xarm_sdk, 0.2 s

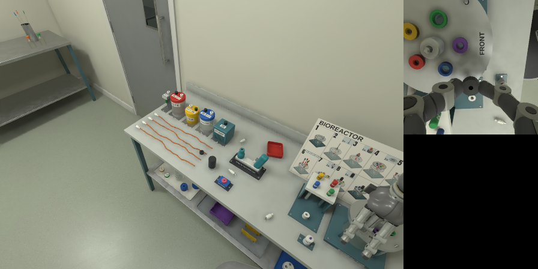R 428 -279 190, 0 0 -100, -88 48 0, 19, tips 0 -22 175, 30 124 158, 0 20 177, -30 126 156. Base. Camera 18 179 878, 67 20 -72, 28 -96 0
arm.set_servo_cartesian([428.4, -278.7, 190.5, 179.7, 0.0, -118.4])
arm.set_gripper_position(105)
arm.move_thumb(0.0, -22.1, 174.8)
arm.move_index(30.3, 124.1, 157.6)
arm.move_middle(0.0, 20.0, 176.9)
arm.move_ring(-30.3, 126.2, 155.6)
base.move(0.0, 0.0, 0.0)

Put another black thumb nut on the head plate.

arm.set_servo_cartesian([429.7, -278.4, 187.4, 179.2, -0.5, -118.4])
arm.set_gripper_position(24)
arm.move_thumb(0.0, -4.4, 168.2)
arm.move_index(30.3, 125.8, 156.2)
arm.move_middle(0.0, -6.1, 165.1)
arm.move_ring(-30.3, 126.5, 155.5)
